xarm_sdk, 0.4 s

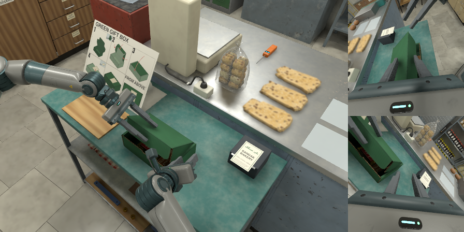R 670 -216 166, 80 20 -56, 50 -74 45, 42. L 683 -28 148, 25 -74 -63, -97 -13 -22, 55. Base. Camera 254 -506 933, 52 43 -74, 65 -76 0
right.set_servo_cartesian([670.2, -216.1, 165.6, 141.3, -44.2, 63.1])
right.set_gripper_position(278)
left.set_servo_cartesian([682.6, -27.7, 148.0, -160.5, -48.4, -97.0])
left.set_gripper_position(366)
base.move(0.0, 0.0, 0.0)

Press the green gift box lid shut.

right.set_servo_cartesian([728.8, -281.1, 161.4, 132.7, -26.9, 75.9])
right.set_gripper_position(331)
left.set_servo_cartesian([667.4, -26.8, 115.1, -141.0, -44.5, -111.1])
left.set_gripper_position(361)
base.move(-0.1, 0.1, 0.0)
